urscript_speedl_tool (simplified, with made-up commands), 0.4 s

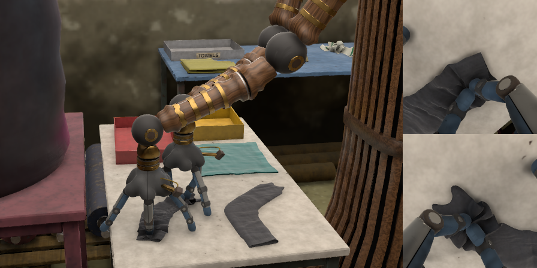R -45 787 1559, 0 100 0, -78 0 -62, 0, tips 0 -11 177, 117 0 177, 0 6 173, -125 0 173. L -131 787 1372, 0 100 0, 5 0 -100, 0, tips 0 12 178, 115 0 177, 0 -3 173, -124 0 174. Base. Camera 808, 0 35 94, 100 -1 0

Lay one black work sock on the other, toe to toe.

right: speedl(in_tool([0.002, 0.007, -0.103, 0.00, 0.00, 0.00]), a=5)
right: rq_move(255)
right: set_thumb([0.000, 0.000, 0.000])
right: set_index([-0.004, 0.000, -0.001])
right: set_middle([0.000, -0.002, -0.002])
right: set_ring([0.000, 0.000, 0.000])
left: speedl(in_tool([0.003, -0.007, -0.104, 0.00, 0.00, 0.00]), a=5)
left: rq_move(255)
left: set_thumb([0.000, 0.000, 0.000])
left: set_index([0.000, 0.000, 0.000])
left: set_middle([0.000, 0.000, 0.000])
left: set_ring([0.000, 0.000, 0.000])
set_base([0.000, 0.000, 0.000])
